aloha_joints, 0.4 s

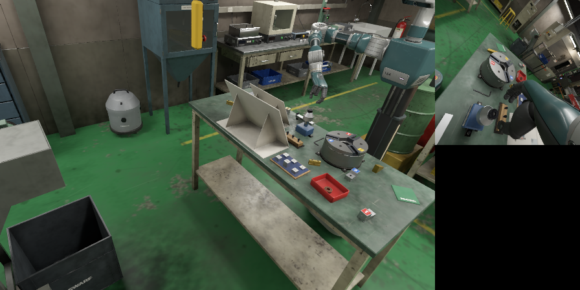R joints 101 69 -112 117 -72 43 133, 457 -157 1037, 16 -2 -99, 14 99 0, 47, tips 13 16 124, 23 78 126, 6 78 125, -10 40 61, -22 39 55. Torso joints 781. Base. Camera 1586 724 1618, -42 -70 -58, -88 47 6
[1.765, 1.197, -1.957, 2.048, -1.262, 0.756, 2.317, 0.49, 0.013, 0.016, 0.124, 0.023, 0.078, 0.126, 0.006, 0.078, 0.125, -0.010, 0.040, 0.061, -0.022, 0.039, 0.055, 0.781, 0.000, 0.000, 0.000]

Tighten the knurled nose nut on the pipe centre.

[1.839, 1.352, -1.875, 2.253, -1.344, 0.795, 2.047, 0.52, 0.014, 0.014, 0.124, 0.023, 0.079, 0.126, 0.007, 0.080, 0.125, -0.010, 0.040, 0.066, -0.022, 0.039, 0.058, 0.781, 0.000, 0.000, 0.000]
